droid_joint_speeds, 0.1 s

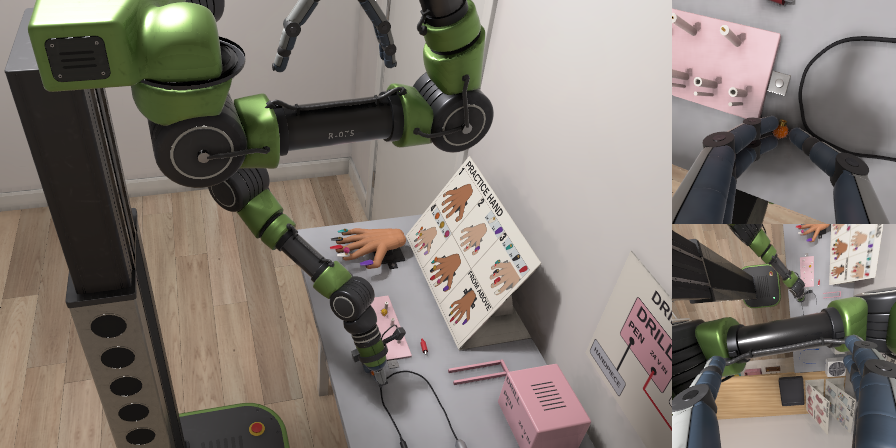R joints -5 81 125 -4 115 2, 277 -199 1628, 0 0 -100, 100 0 0, 126, tips 0 -75 146, 12 74 147, -12 74 147. L joints -48 11 57 12 -35 136, 415 -115 799, 20 18 -96, 19 -97 -15, 11, tips 0 14 145, 12 -15 147, -12 -14 146. Torso joints 808. Base. Camera 88 -982 2021, 19 74 -65, 98 -22 3

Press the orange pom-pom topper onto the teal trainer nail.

[0.00, 0.00, 0.00, 0.00, 0.00, 0.00, 0.00, 0.000, 0.000, 0.000, 0.000, 0.000, 0.000, 0.000, 0.000, 0.000, 0.16, -0.07, 0.21, 0.35, -0.12, -0.08, 0.90, 0.000, 0.000, 0.000, 0.000, 0.000, 0.000, 0.000, 0.000, 0.000, 0.000, 0.000, 0.000, 0.00]
